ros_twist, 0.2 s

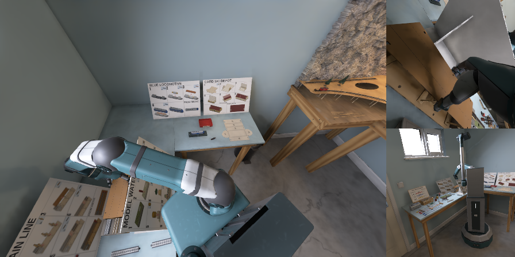R 403 355 105, -23 10 -97, -43 -90 1, 88, tips 15 -5 125, 21 99 126, 4 97 126. Base. Camera 4 133 858, 53 -34 -78, -54 -84 0

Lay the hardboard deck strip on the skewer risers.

twist: {linear: {x: -0.003, y: 0.000, z: -0.012}, angular: {x: 0.04, y: -0.02, z: -0.01}}
gripper: {position: 0.073}
thumb: {thumb_x: 0.000, thumb_y: 0.000, thumb_z: 0.000}
index: {index_x: 0.000, index_y: 0.000, index_z: 0.000}
middle: {middle_x: 0.000, middle_y: 0.000, middle_z: 0.000}
cmd_vel: {linear: {x: 0.000, y: 0.000}, angular: {z: 0.00}}
